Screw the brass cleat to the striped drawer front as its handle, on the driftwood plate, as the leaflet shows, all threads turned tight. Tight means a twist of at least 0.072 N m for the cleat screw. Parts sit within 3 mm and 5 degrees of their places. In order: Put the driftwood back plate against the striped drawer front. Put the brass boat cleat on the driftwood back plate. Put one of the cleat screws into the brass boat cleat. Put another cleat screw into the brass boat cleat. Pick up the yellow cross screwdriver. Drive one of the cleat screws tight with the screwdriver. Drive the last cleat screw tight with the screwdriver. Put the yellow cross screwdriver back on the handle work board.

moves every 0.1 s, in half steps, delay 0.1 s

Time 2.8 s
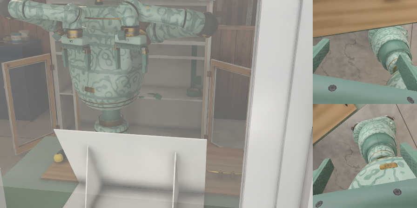C520 R416598629499600500414499551110e347539648 L476590590499600500414499551110e546549603

hold
B500502501
B501507505
L502500500 B502515510
R504500498 B502523516
B503530521
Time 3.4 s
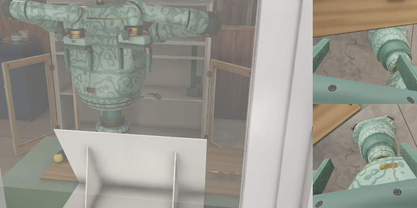C520 R420598626499600500413499549110e351539645 L481590588500600500413500549110e549549603

B503536525
B504541528
B504546531
B504550535
B504553536
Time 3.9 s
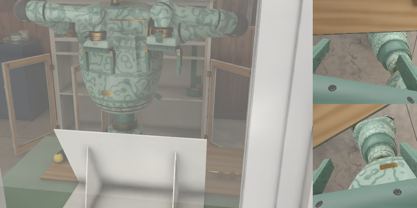C520 R445598612499600500408499540110e372539626 L509590581500600500408500540110e574549603

B505554537
B505554537
B505553537
B504552535
B504549533
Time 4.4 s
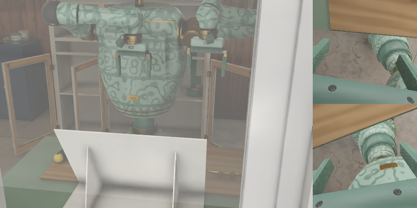C520 R480598598499600500404499527110e405539602 L547590575499600500404499527110e608550606

B504544530
B504538527
B503532523
B502526518
B502519513
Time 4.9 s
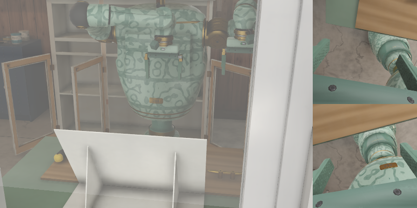C520 R507598590499600500402499517110e434539586 L576590575499600500402499517110e635550612

B501511507
hold
hold
hold
hold
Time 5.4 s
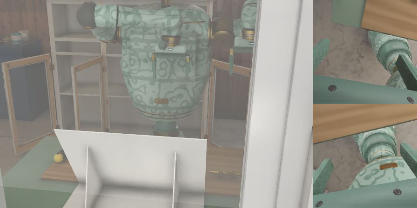C520 R512598590499600500401499516110e441539583 L581590575499600500401499516110e642550613

hold
hold
hold
R481514490500500500497
R460530479500500500490
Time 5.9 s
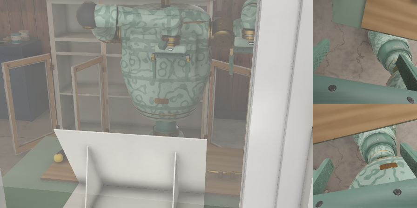C520 R512598589499600500401499516110e441539583 L581590575499600500401499516110e642550613

R435546466
R415558457500500500493
R406564452
R402568450500500500493
R402570448
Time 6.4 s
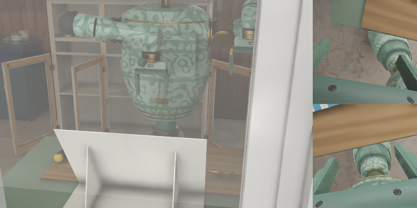C520 R492612579500600500401500516086e423546585 L581590575499600500401499516110e642550613

R400570447498500502493
R400568449
R400568449500500502493
R402570448
R402570448498500502494
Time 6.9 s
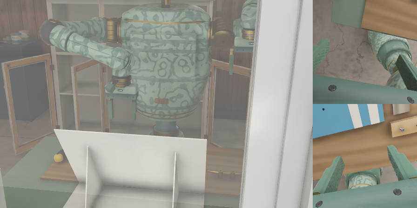C520 R463632564500600501401500515072e402557594 L581590575499600500401499516110e642550613

R400570447
R402570450500500500495
R412570454
R427572462
R456564476
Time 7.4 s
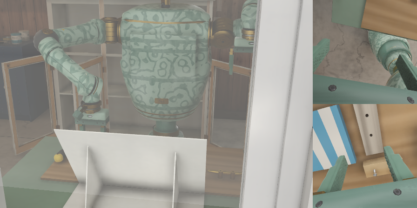C520 R441650552501600501401500515061e396564599 L581590575499600500401499516110e642550613

R481548488
R496526496
hold
R502500500
hold
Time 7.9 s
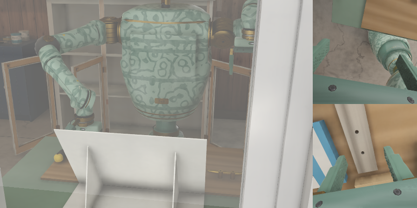C520 R437658550500600500401500516061e397571599 L581590575499600500401499516110e642550613

hold
hold
R502498500
hold
hold
R500498500
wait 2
R503510492
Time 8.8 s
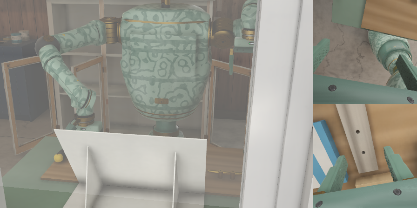C520 R437658550500600500401500516061e397571599 L581590575499600500401499516110e641550613

R505522482
R505530484500500502500
R503532492
R500530498
R500524502
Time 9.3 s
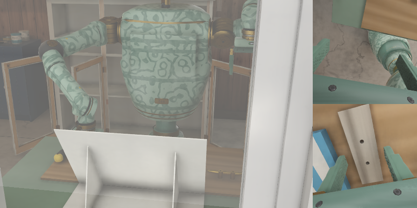C520 R438665546499600500401499516061e400574597 L581590575499600500401499516110e641550613

R500512502
hold
R500500500
R500500500500500500460
R500500502500500500460
R500500502500500500460
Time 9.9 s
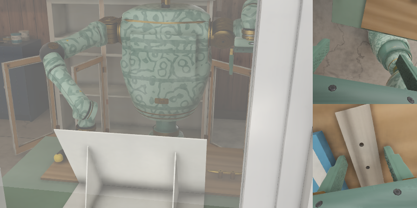C520 R438667546499600500401499516056e401576596 L581590575499600500401499516110e642550613

R500498500500500500490
R500498500500500500490
R500498500500500500490
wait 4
R500474500
R504448498498504500500
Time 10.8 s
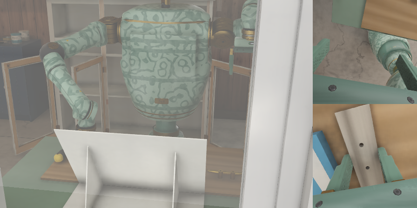C520 R438665547499600500401499515043e401575596 L581590575499600500401499516110e641550613

R523430490498524500500
R550430480500546500500
R575452470502568500500
R587480463500582500500
R593496464500588498500
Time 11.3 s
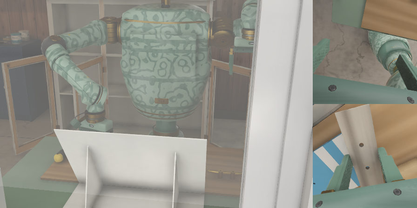C520 R452652541499600501419499558043e408571590 L581590575499600500401499516110e641549613

R596496462498590498500
R596496462498590500500
R596496462498588500500
R591498466498586500500
R581500469498576500500
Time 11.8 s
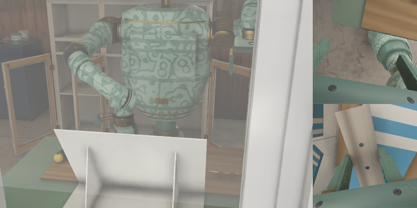C520 R475651531500600501479499598043e426575583 L581590575499600500401500516110e641549613

R558512477498554500500
R533524489498532500500
R512520495498514500500
hold
hold
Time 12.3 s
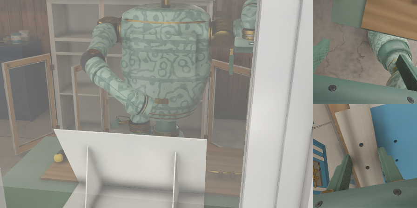C520 R486655527500600500514500599043e442580581 L581590575499600500401499516110e641549613

hold
R509498517
R517498534e482504502
R524496548e478506504
R530496555500502500500e480502504
R526498548
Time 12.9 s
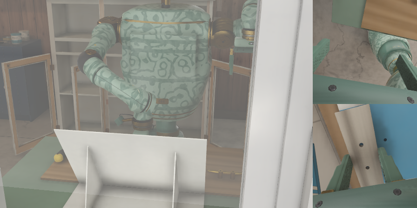C520 R489655533500600500514500599043e439580581 L581590575499600500401499516110e642550613

R519500536
R508498519
hold
R500500502
hold
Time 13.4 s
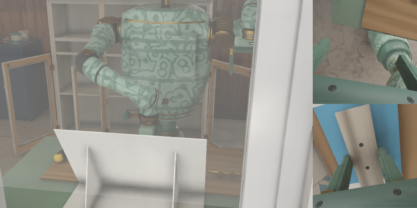C520 R493654541500600500515500599043e437580582 L581590575499600500401499516110e641550613

hold
R500498500
R500504500
R500518502
R502528502498500498500
R502530502
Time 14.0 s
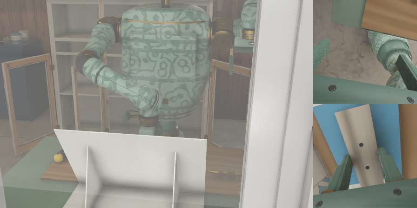C520 R493656541500600500515500599043e437581582 L581590575499600500401499516110e641550613

R500526500
R500520502
R500510500500500500500
hold
R498500500500500500515
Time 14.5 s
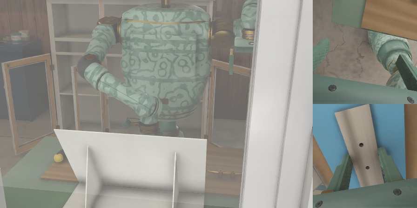C520 R493662541501600500515500599043e438585583 L581590575499600500401499516110e641550613

hold
hold
R500500502
hold
hold
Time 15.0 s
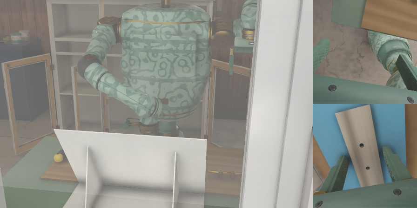C520 R493662541501600500515500599058e438585583 L581590575499600500401499516110e641550613

hold
hold
R498472502 L493520485500516500493
R489444507500496500492 L485546467500534500478
R460436525500480500500 L474572446500552500500
R426444548500464500484 L468590431500566500485
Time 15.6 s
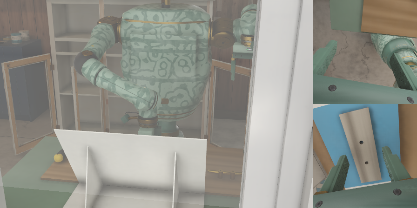C520 R491655542501600499512501599050e436582582 L579596570500600501405499531088e640549611

R398464566500454500500 L462600425498574500500
R387484577502448500491 L462606423498576502484
R385494581502446502500 L465606421498578502500
R383496580502446502491 L465608419498580502485
R387496577502448502500 L463606421496578502500
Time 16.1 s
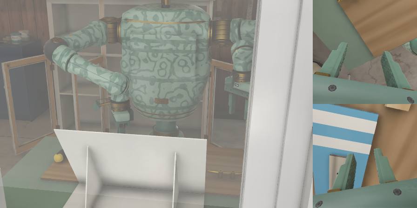C520 R465649560500600498469502595022e407571591 L570623550500600502445499584044e630550591

R396500572502452502500 L463606421496578502486
R425512552504464502500 L464602423498574502500
R457524531504480500500 L470596431498566502500
R483520513502492500500 L480580452498546502500
R494508505502498502497 L490558477496524502500
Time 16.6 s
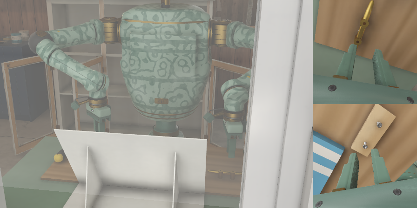C520 R445652573501600500441501581022e389567607 L561650531500600502506498600028e613564574

R500500504500498502497 L497528492496510500500
L500508498
R500498502500500500500
hold
hold
hold
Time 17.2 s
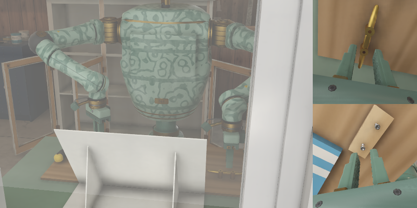C520 R445652574500600500441500580019e388568607 L560655529500600500513500599028e609569572

R500500500
hold
hold
L502498502
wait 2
L500500500
L500504500
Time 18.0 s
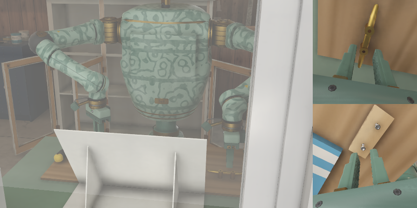C520 R445652574500600500441500580019e389568607 L560655529500600500513500599028e610569572

L494520503500502502500
L490538505
L492544503
L496538502
L500522500
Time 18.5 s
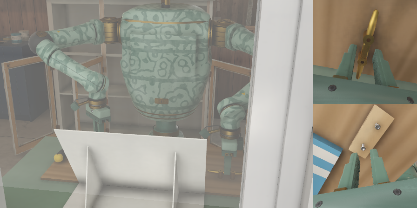C520 R445652574500600500441500580019e389568607 L559663530500600500514500599028e608573571

hold
hold
L500498502500502500472
hold
hold
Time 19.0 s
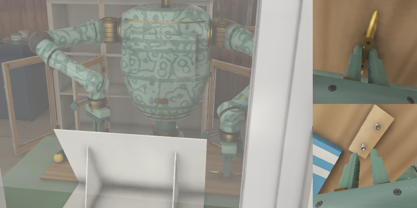C520 R445652574500600500441500580019e389568607 L559665530500600500515500599011e607575571

hold
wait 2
L500476500
L494450499
L472430500
L444426499
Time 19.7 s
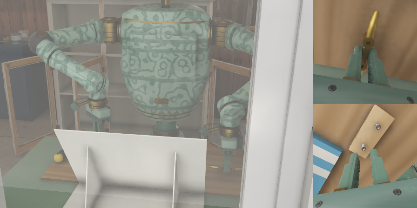C520 R445652574500600500441500580019e389568607 L558659529499600500515500599011e608572571

L408450498e443470467
L384480498
L372496499
L372498499
L374498499
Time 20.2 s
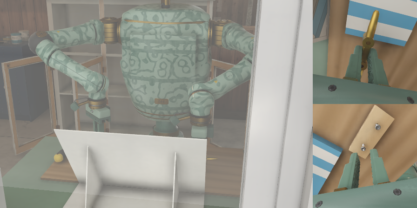C520 R445652574500600500441500580019e389568607 L531650529500600501515499599011e592567563

L374498499
L380496500
L392498501498500500500e398506501
L418498499
L444496499
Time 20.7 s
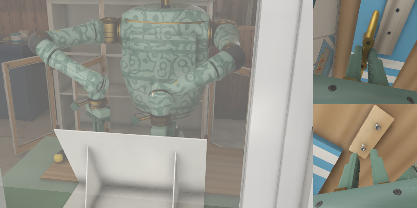C520 R445652574500600500441500580019e389568607 L500650529501600501515499599011e563571560

L472498500
L492498499
hold
hold
L498502518
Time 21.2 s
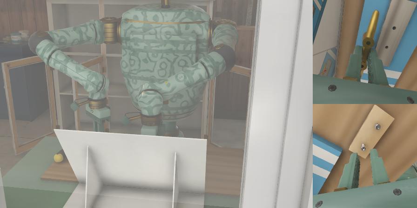C520 R445652574500600500441500580019e389568607 L495650529500600500515500599011e555571561

L495504536
L492506551500500502500
L489508557
L490516543500500502500
L494520524
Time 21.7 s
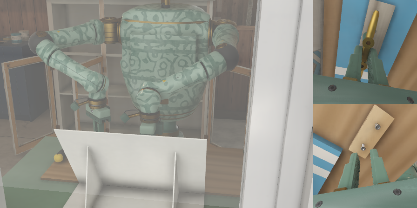C520 R445652574500600500441500580019e388568607 L493652540499600500515500599011e558571561

L499516510
hold
hold
hold
L500506502
L500514502
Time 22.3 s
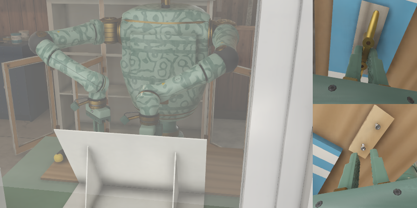C520 R445652574500600500441500580019e388568607 L493655542499600500515500599011e558572561

L500514502500498500500
L500508500
L500504502500500500500
L500500502500500500514
L500500502
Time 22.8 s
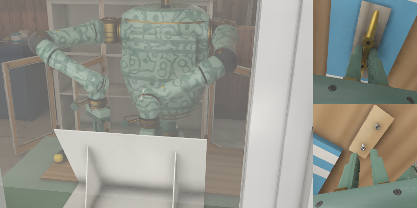C520 R445652574500600500441500580019e389568607 L493658542499600500514500599011e557574561

hold
hold
hold
hold
L502476500
L510452501
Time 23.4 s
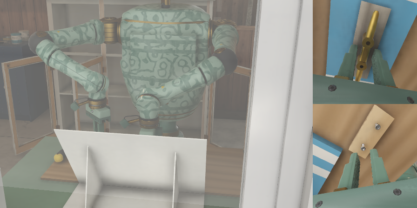C520 R445652574500600500441500580019e389568607 L493658542499600500514500599025e557575561

L542442504e547448490
L580448507
L608458509
L620464508502502498500
L624470510
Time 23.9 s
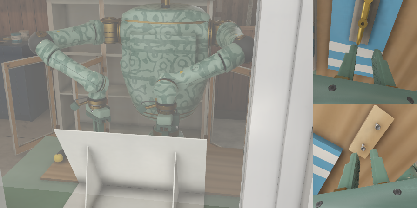C520 R445652574500600500441500580019e388568607 L510645543498600500514501599025e573564560

L626470511
L628472511
L626472511
L617472512
L605474511
